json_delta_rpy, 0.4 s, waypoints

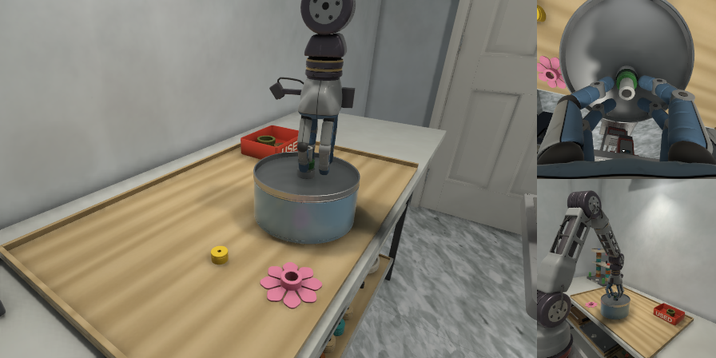R 742 136 132, 0 0 -100, 30 -95 0, 33, tips 19 -24 146, 18 25 147, -18 24 146, -18 -24 146. Base. Camera 509 640 362, 50 -75 -44, -83 -56 1

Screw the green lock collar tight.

{"arm": {"position": {"x": 10.7, "y": -12.1, "z": 0.0}, "rotation": {"roll": 0.4, "pitch": 0.1, "yaw": 54.1}, "thumb": {"thumb_x": 0.0, "thumb_y": 0.2, "thumb_z": 0.0}, "index": {"index_x": 0.0, "index_y": -0.4, "index_z": -0.1}, "ring": {"ring_x": 0.0, "ring_y": 0.4, "ring_z": -0.1}}, "base": {"forward": 0.4, "left": 0.0, "turn_left": 0.0}}
